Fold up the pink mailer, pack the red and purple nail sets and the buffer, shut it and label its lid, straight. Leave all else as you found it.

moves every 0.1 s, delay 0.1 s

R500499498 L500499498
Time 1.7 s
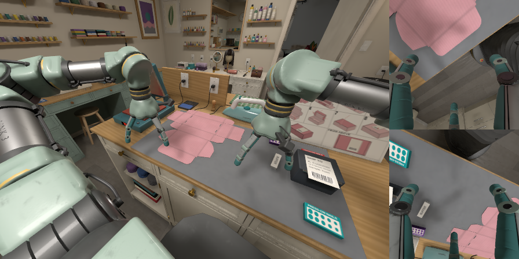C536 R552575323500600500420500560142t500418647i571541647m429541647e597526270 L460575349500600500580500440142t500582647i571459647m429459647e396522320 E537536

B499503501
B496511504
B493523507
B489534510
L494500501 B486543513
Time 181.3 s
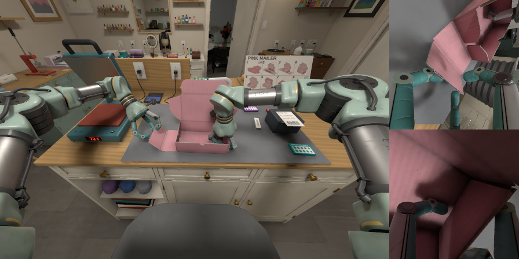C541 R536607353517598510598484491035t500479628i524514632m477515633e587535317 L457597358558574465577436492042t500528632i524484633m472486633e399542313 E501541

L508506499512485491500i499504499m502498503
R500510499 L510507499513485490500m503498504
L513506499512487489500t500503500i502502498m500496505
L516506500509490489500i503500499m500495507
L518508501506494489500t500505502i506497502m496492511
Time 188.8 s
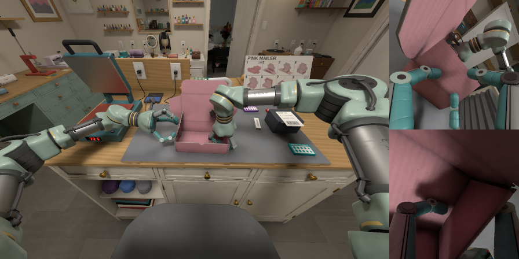C541 R536608353517598510598484491035t500479628i524514633m476515633e587535317 L483584355599517496516403484055t500536637i530483636m468482634e384569301 E501541

L505508500500499501500t500484495i480511488m521511489e503500503
L504509501501499504500t500484492i481510487m520510489
L501511500501498510500t500487488i485508489m515508491
L499512500501498515500t500507499i512493506m489493507
L499512500501497521500t500513503m485491510
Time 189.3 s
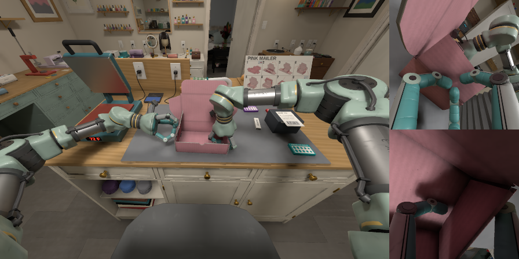C541 R536608353517598510598484491035t500479628i524514633m476515633e587535317 L484587355598521497520403484011t500518630i509494623m490495623e384568301 E501541

L500511500501497524500t500515506
L501510500501496526500t500510503m491495504
L503509499501497523500t500508503
L503506499501498515500t500499501i496502499m502501499
Lt500492499i490506496m509505496
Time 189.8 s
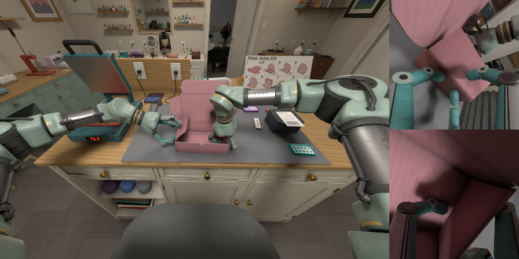C541 R536608353517598510598484491035t500479628i524514633m476515633e587535317 L484593355587549502549414484044t500534633i525486632m476486632e385554303 E501541

Lt500486496i486508492m514508492
Li490506494m511506494
Lt500499500i508495504m492495504
L501503500501500502500t500503502m488493507
L501504498503499506500t500504503
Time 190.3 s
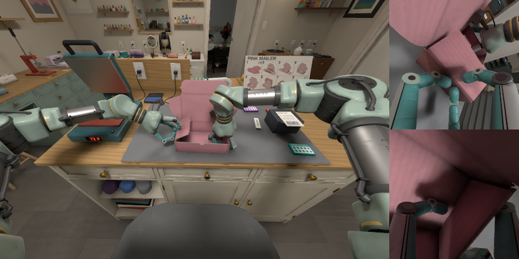C541 R536608353517598510598484491035t500479628i524514633m476515633e587535317 L484593355584554503554417484022t500525630i514492627m486492627e386551304 E501541

L502503496505498509500t500503503
L503503495504498508500t500503503
hold
Lt500502503
hold
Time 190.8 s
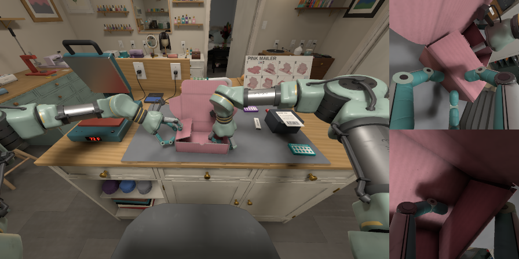C541 R536608353517598510598484491035t500479628i524514633m476515633e587535317 L483594355579560507561423481041t500529632i524486632m475486633e385547304 E501541

Lt500501502
R501500500500500500500 L501499500500500500500
Lt500500501
R500500500
Lt500499501
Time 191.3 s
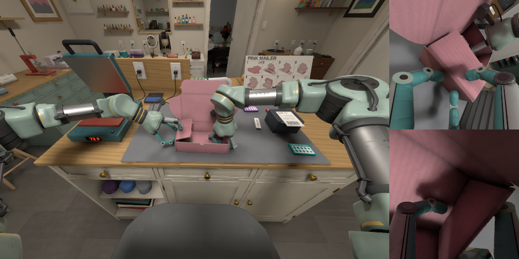C541 R536607353516598510598485491036t500478629i524514632m476514633e588535316 L483594354579561508561423481042t500530633i524486632m475486633e385546303 E501541

hold
Lt500498500
hold
L502503498500499502500
L502505497500499505500t500497499i499501500m501501500
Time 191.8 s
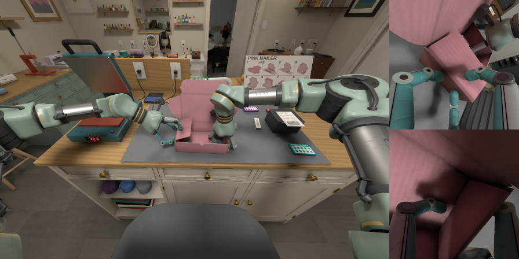C541 R536607353517598510598484491037t500477630i524514632m476514633e588534316 L483593354579561508561423481042t500530634i524486632m475486633e385546303 E501541

L503505497500498510500i500501500
L503505497500498515500
R500501499 L503504497500497518500t500495498i496502498m504502498
L503504498500496521500i495502498m504503498
L503504498501496522500t500495498i496502498
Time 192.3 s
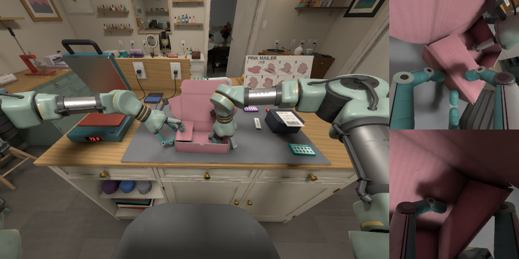C541 R536607353517598510598484491037t500476630i524514632m476514633e588534316 L484595354569572510573433483038t500529633i523487632m478486631e389539305 E501541

L503504498501496522500
L503504499501496522500
L503505499501495522500
L503506500501495522500t500499500i501500501m499500501e545463511
L502507500501495522500e548466510
